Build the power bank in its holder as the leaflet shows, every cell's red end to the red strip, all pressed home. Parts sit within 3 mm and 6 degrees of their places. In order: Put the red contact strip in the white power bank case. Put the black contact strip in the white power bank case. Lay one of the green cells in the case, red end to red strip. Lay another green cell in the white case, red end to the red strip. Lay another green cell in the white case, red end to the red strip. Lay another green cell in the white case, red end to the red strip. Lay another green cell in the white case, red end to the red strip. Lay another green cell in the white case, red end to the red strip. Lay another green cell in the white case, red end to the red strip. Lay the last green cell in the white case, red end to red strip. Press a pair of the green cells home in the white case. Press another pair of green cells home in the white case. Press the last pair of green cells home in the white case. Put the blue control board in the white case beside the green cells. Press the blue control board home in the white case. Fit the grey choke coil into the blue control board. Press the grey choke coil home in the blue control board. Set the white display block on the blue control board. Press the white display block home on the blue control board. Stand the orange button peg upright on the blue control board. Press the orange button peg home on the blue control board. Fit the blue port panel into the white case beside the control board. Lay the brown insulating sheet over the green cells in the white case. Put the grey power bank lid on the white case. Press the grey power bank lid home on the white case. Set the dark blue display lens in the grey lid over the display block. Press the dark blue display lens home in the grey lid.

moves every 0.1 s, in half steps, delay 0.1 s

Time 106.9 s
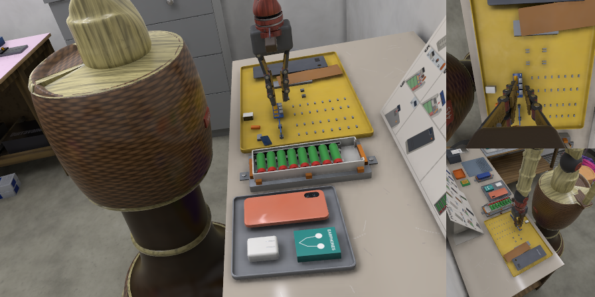C535 R510625471500600500600500494017e485454470

hold
hold
R500512498
R500524498
R498526498
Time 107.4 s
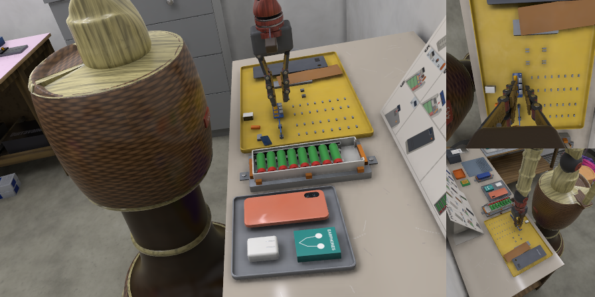C535 R510627471500600500600500494017e487456470

R498516498
R498508498
R498504498
hold
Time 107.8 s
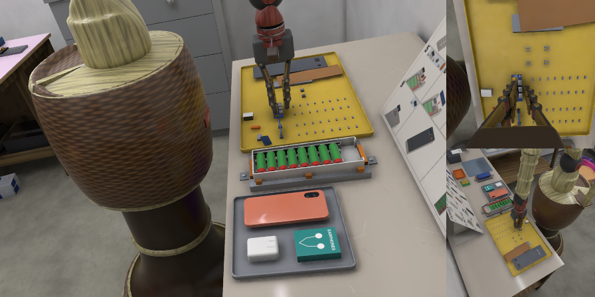C535 R510630471500600500600500494017e489459470

hold
R498498498500500500483
R498498498
hold
hold
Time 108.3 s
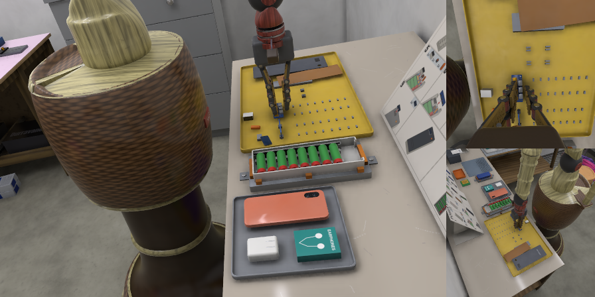C535 R510631471500600500600500494017e490459470

hold
hold
hold
hold
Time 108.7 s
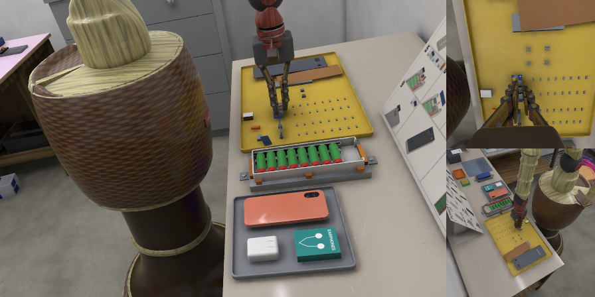C535 R510631471500600500600500494009e489459470

hold
hold
hold
hold
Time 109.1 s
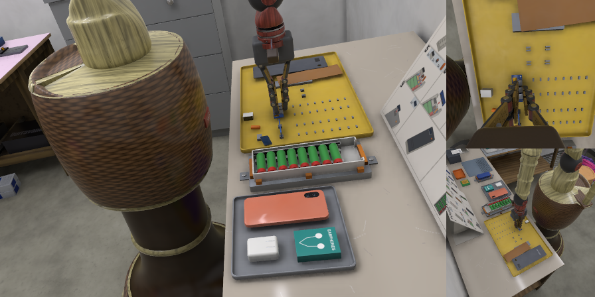C535 R510631471500600500600500494008e489459470

R498486498
R498472498
R501450496
R505436487
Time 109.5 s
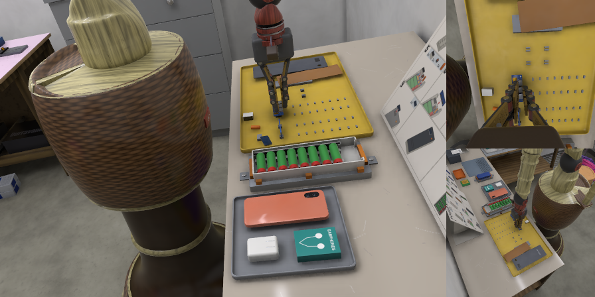C535 R510627471500600500600500494008e485454470

R524442451
R541460413
R555482389
R557494382
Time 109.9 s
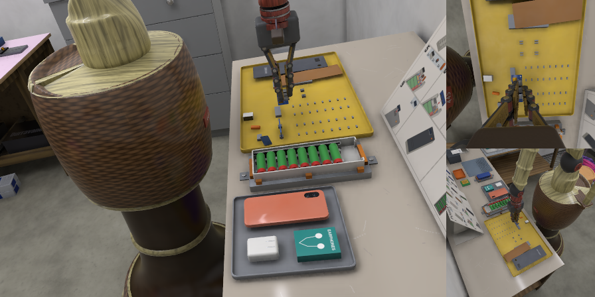C535 R516617459500600501600500495008e482449459

R555500383
R554498385
R554498387
R553500389
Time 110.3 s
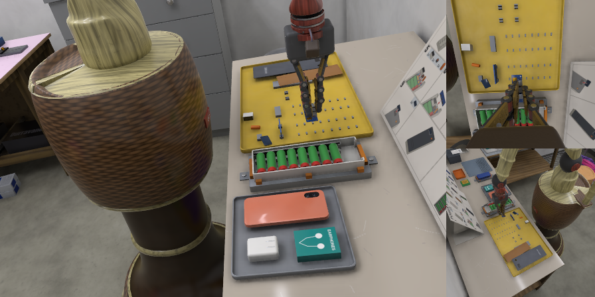C535 R529617434500600501600501494008e486454446

R547504401
R540508417
R529514440
R518518461
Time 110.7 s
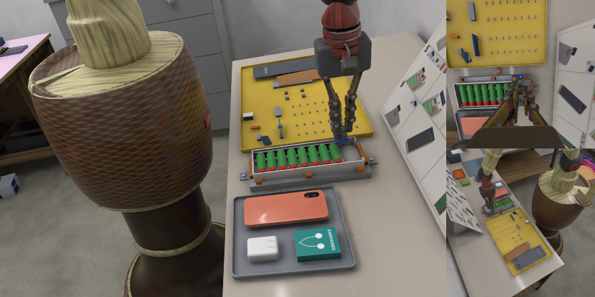C535 R538618415500600501600500494008e490459436

R506512482
R501502496
hold
hold
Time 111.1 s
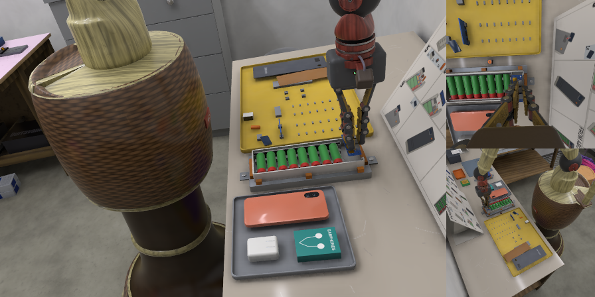C535 R540621411500600500600500494008e491461434

R498498500
hold
R498500502
R501506504
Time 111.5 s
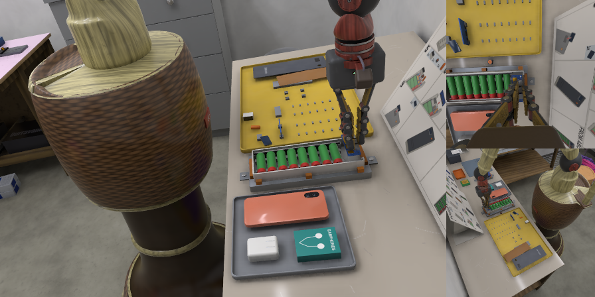C535 R540621411500600500600500494008e491461434

R501516504
R500524502
R498524500
R498518500
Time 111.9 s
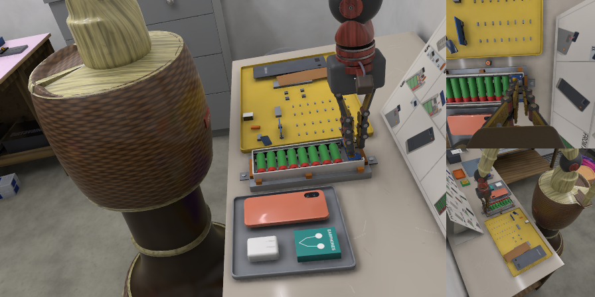C535 R540625411499600500600501494008e494465433

R498510500
R498504502
R498500502500500500510
R498498500500500500506
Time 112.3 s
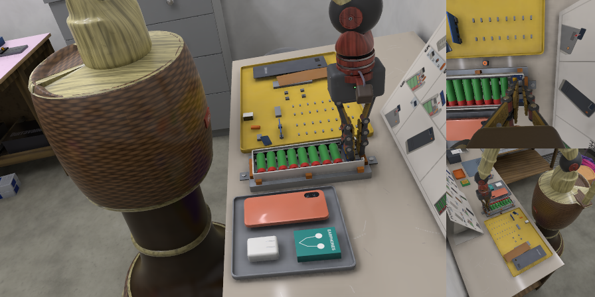C535 R540628412500600500600500494008e495466433

hold
hold
hold
hold
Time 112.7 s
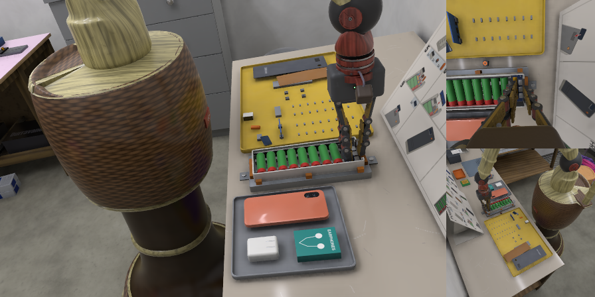C535 R540628411500600500600500494018e495466433

hold
hold
hold
hold
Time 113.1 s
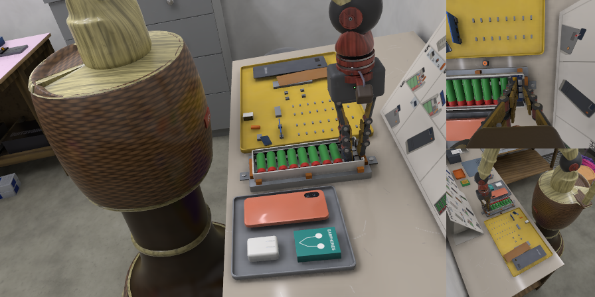C535 R540628411500600500600500494014e495466433

hold
hold
R498492500
R498486500500500500486
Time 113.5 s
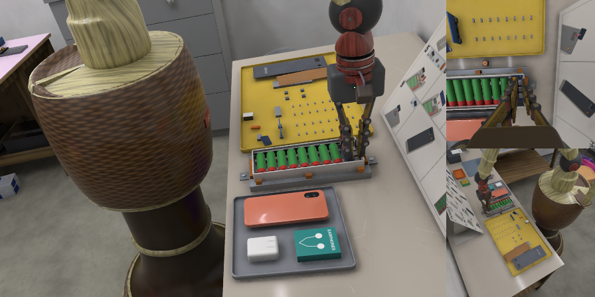C535 R540628411500600500600500494014e495466433

R494490501
R490496502
hold
hold
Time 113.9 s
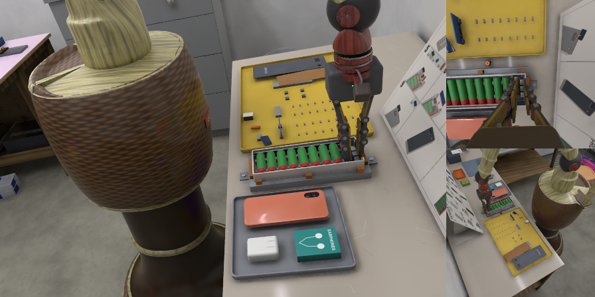C535 R539627412500600500600500494012e494465433

hold
R498498500
R498502500
R498508500
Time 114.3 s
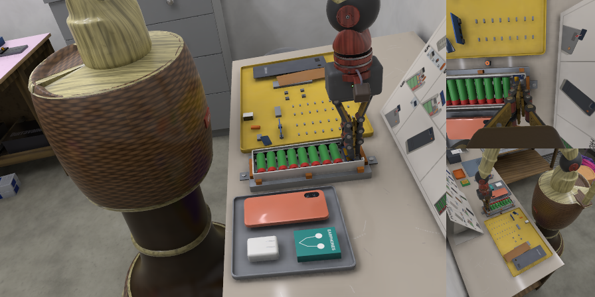C535 R539627411500600500600500494000e494466433

R497520503
R497528503
R495530503
R495530503
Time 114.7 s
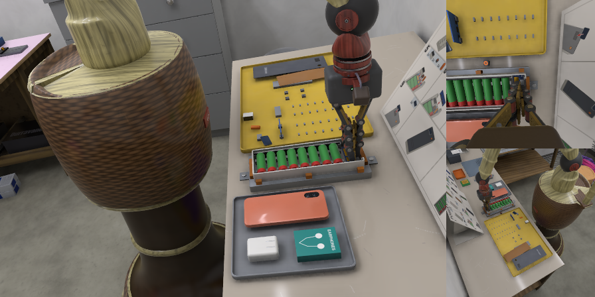C535 R539629411501600500600499494000e495467432

R497518503
R496504501
R496500501
hold
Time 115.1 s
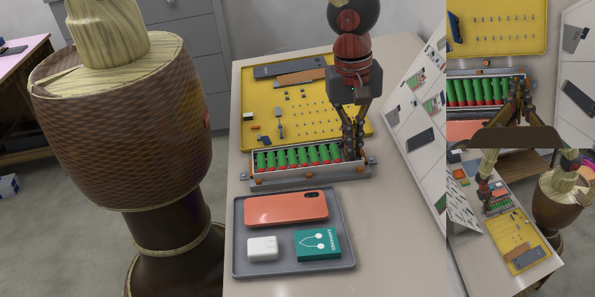C535 R540628411500600500600500494000e495467432

hold
R494488499
R492474500500502500514
R490458509500508500500
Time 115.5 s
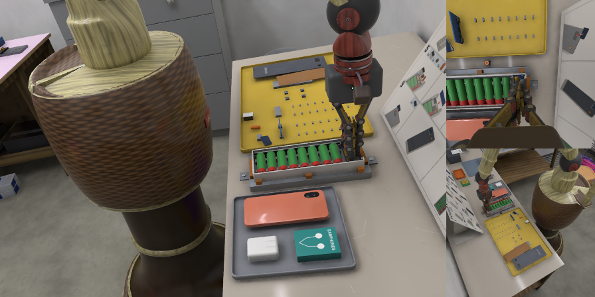C535 R539626411500600500600500494000e493465433

R482452521500522500500
R478464530500552500500
R477480534500580500500
R476492536500594500500
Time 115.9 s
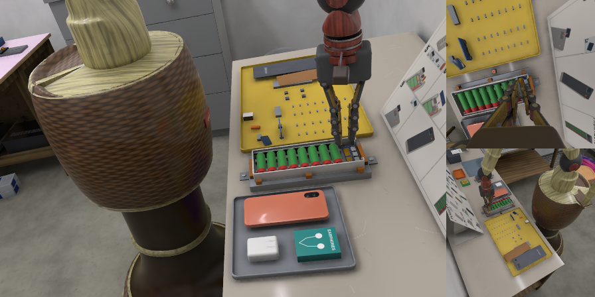C535 R535619417500600500591500459014e489458437

R476496536500598500500
R476500536500598500500
R475500534500598500500
R474502537502596500500
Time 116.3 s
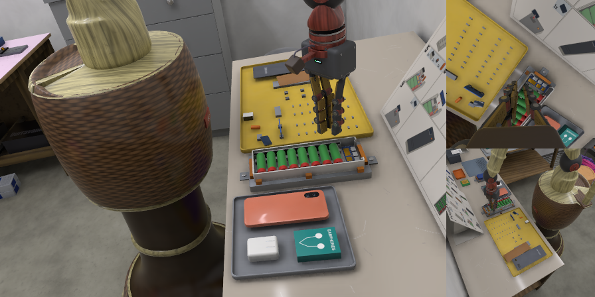C535 R530619424500600499541499409014e487456442

R472504537502590500500
R475512534502562500500
R480520529500530500500
R488514517500510500500
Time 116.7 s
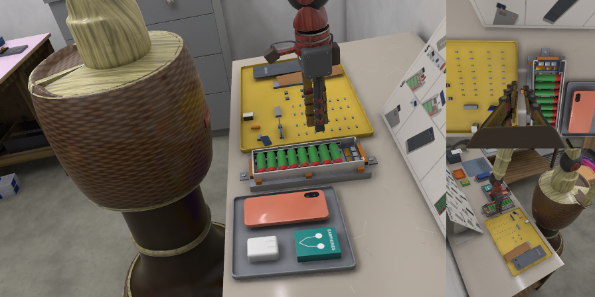C535 R525622432500600500496500400014e487456445

hold
hold
hold
hold
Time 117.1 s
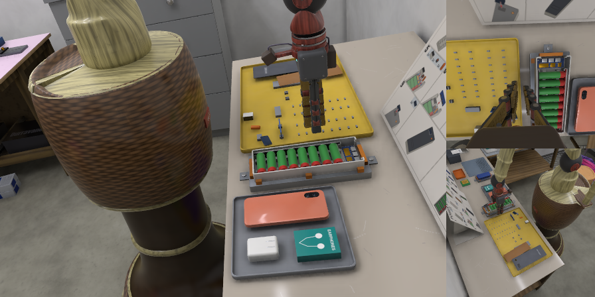C535 R525623432500600500495500400014e487457445

R498514502502500502500
R500530502
R500534502
R500526500
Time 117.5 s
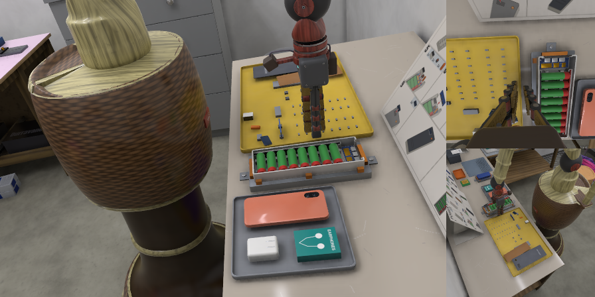C535 R525628433499600501495501400014e491461444

R496518501
R498512500
R498506500
R498504500
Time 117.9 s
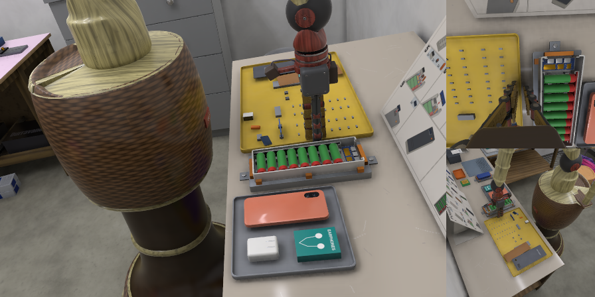C535 R525632433499600501495501400014e493464443

hold
hold
R498496498500500500486
hold
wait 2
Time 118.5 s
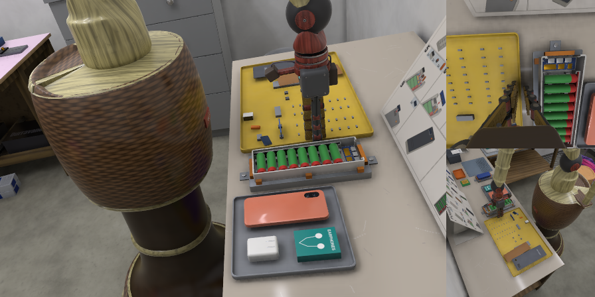C535 R525632433499600501495501400014e493464443

hold
hold
hold
hold
hold
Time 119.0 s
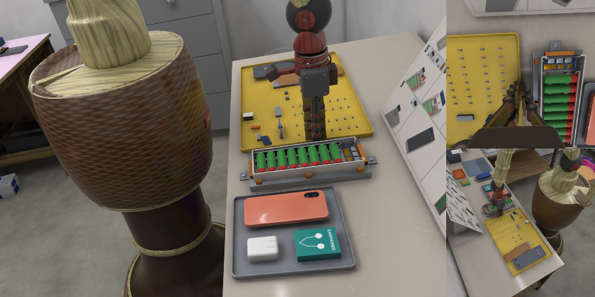C535 R525632433499600501495501400003e493464443

hold
hold
hold
R498496502
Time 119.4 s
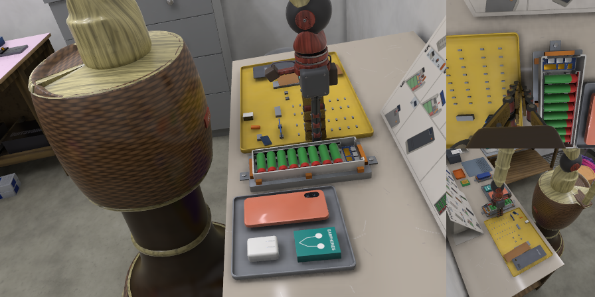C535 R525632433499600501495501400003e493464443

R500496510
R500496518
R499496523
R500496525
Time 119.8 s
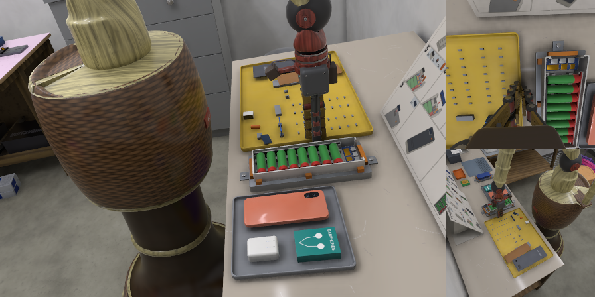C535 R525632435499600500495500400002e493464445

R500496525
R499496523500500500510
R499496513500500500506
hold
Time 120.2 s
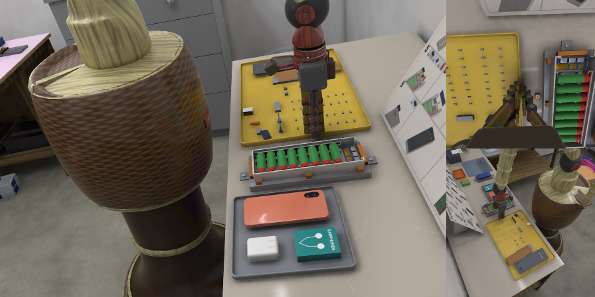C535 R525632440499600500495500400004e494464448

hold
R498498500
hold
hold
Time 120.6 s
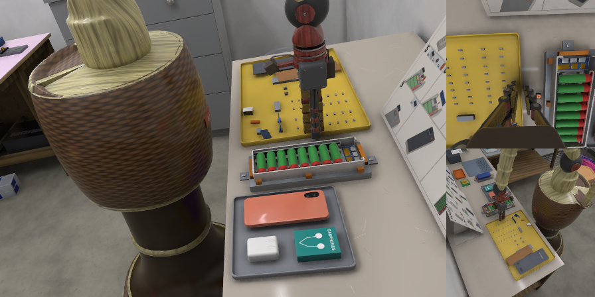C535 R525632440499600500495500400012e494464448

hold
R498482498
R497466497500500500508
R491464488500492498500
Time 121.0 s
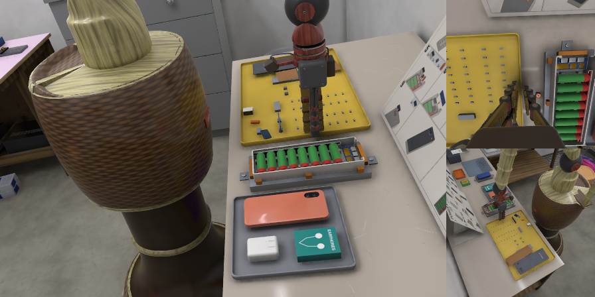C535 R525629440499600500495500400012e492461448

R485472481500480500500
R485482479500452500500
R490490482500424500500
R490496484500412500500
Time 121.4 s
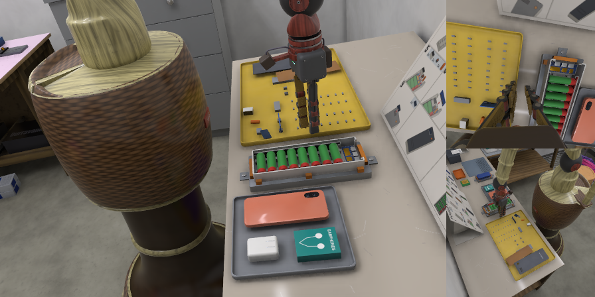C535 R523625436500600500529500404020e488458446

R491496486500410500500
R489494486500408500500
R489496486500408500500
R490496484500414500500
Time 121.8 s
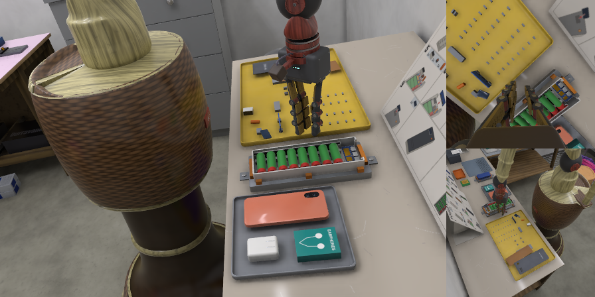C535 R521625433500600501582501443020e487458444

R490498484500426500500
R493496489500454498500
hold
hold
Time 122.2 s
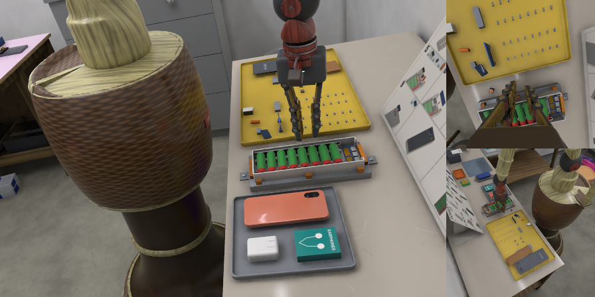C535 R520625430500600501597500476020e486457443

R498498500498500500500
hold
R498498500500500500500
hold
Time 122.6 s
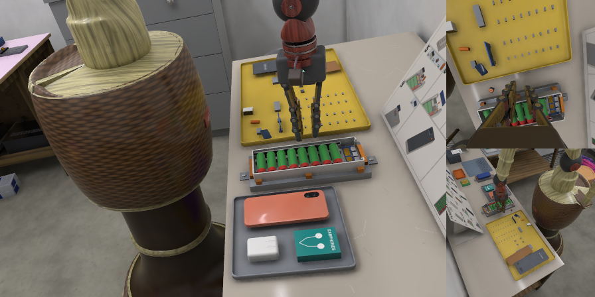C535 R520625430500600500597500476020e486457443

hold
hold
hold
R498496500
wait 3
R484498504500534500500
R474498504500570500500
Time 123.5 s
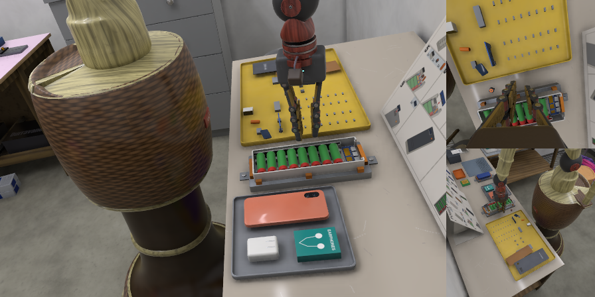C535 R520625431500600500596500473020e486457443

R472498504500590500500
R478498503500596500500
R482498502500596500500
R484498502500598500500
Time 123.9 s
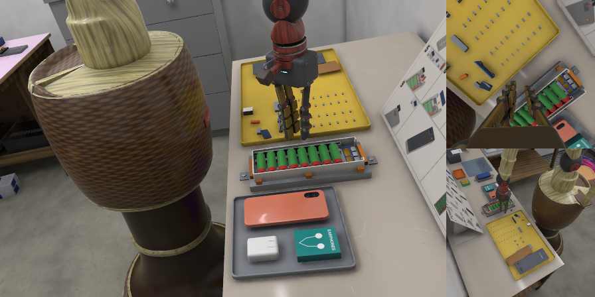C535 R515625431500600500559500419020e484456443

R482498502500598498500
R482498502500598498500
R482498502502598500500
R484498502502598500500
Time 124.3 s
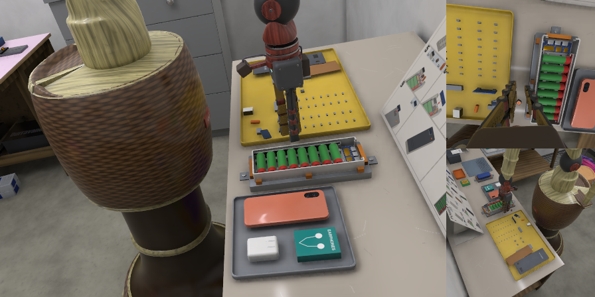C535 R511625432501600500490500400020e482456443

R482498502500598500500
R482498504500598500500
R482498504500598500500
R482498502500598500500
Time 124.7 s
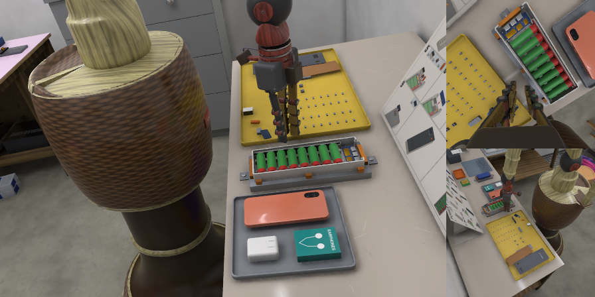C535 R508625433500600500426500432020e481455443

R482498502502598500500
R482498502502598500500
R482498502500598500500
R480498503500594500500
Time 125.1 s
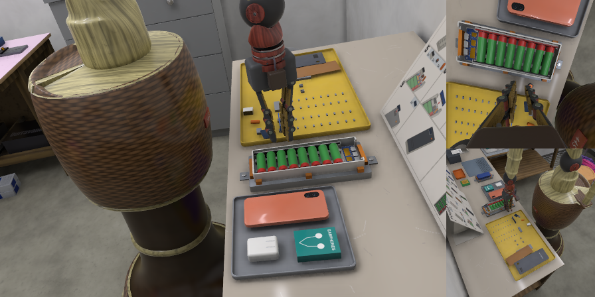C535 R504626433500600500400500499020e480455443

R476498503500580498500
R470500505500560500500
R477500505500534500500
hold
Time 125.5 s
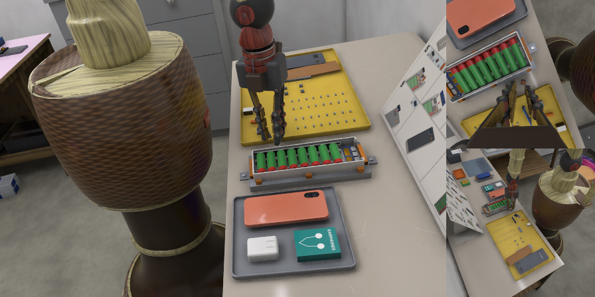C535 R499626434500600500413500550020e478455443

hold
hold
R500502500502502502497
R500508500502504502500
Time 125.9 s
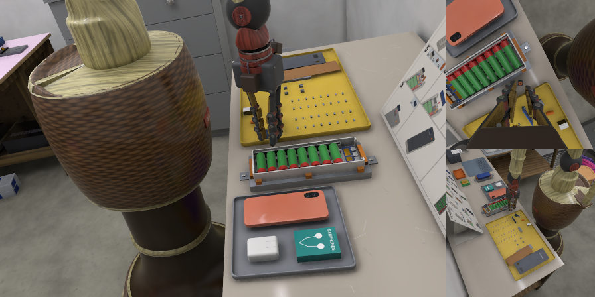C535 R499626434500600500414500552020e479455443

R500518500
R498524500
R498522500
R498516500
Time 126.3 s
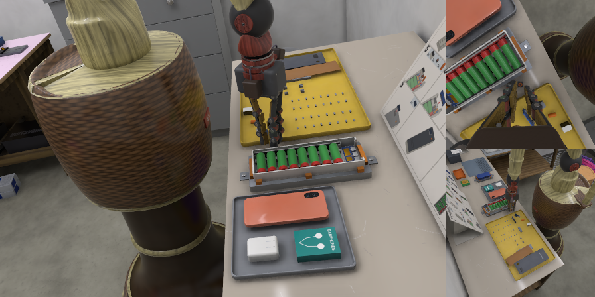C535 R499631434499600500415499553017e482459441

R496514501
R497516503502500500492
R496516501502500502500
hold
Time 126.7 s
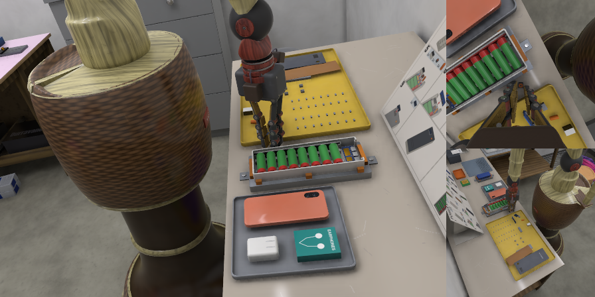C535 R499632434500600500415500553012e483460441

hold
hold
hold
R500500498
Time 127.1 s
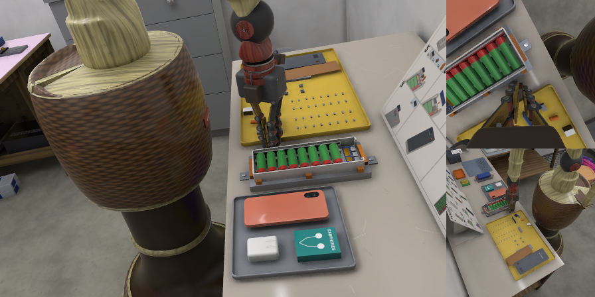C535 R499632434499600500415499553008e483460441

R500494498500500500509
R500484498
R498474500
R496468499
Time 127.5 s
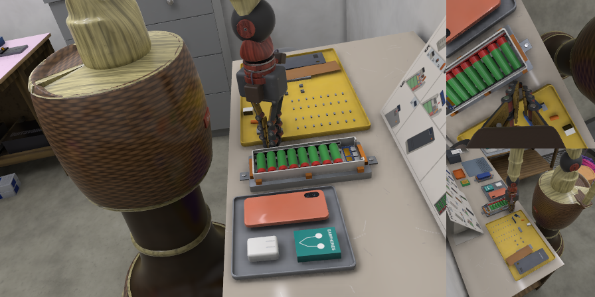C535 R500631434499600500415499553007e481458442

R496470499500500498500
R498480498
hold
hold
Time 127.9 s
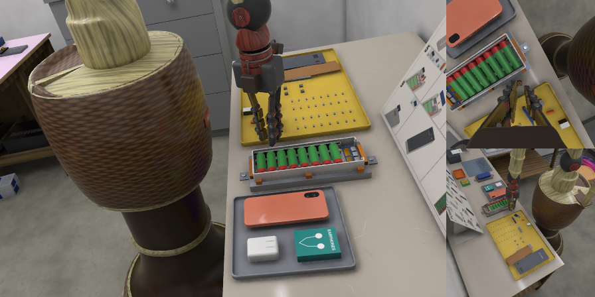C535 R499626434500600500415500553017e478455443

hold
hold
hold
R498496498500462500504
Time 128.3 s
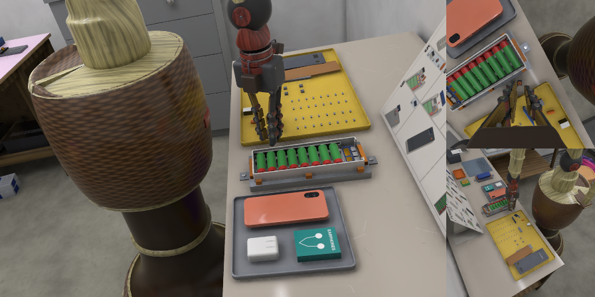C535 R499626434500600500415500553017e478455443

R497496497500424500500
R497498497500408500500
R498498498500406500500
R498498498500404500500
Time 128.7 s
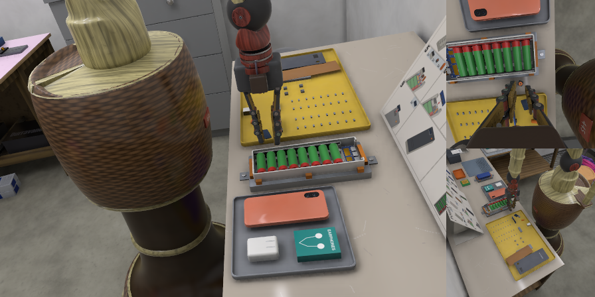C535 R499626433500600500400500494021e478455442

R498498498498404500500
R498498498498404500500
R498498500500404500500
R500498498500406500500
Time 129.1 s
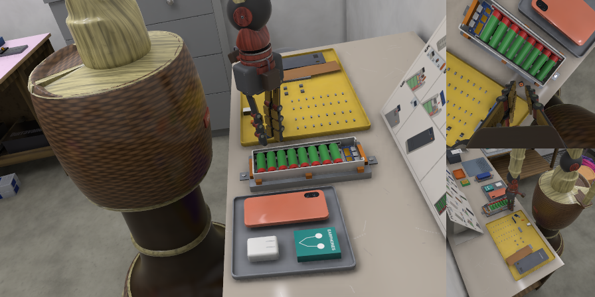C535 R499626433500600500429500430021e479455442

R498498498500406500500
R498496498500406500500
R498498498500404500500
R498498498500404500500
